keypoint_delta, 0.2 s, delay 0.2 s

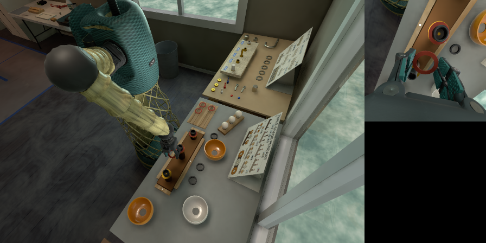R -148 935 483, 1 100 0, 96 -1 -27, 54. Base. Camera 1144, -8 80 60, 100 10 0

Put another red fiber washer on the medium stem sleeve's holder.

R453535420509500493491500501 B500500500
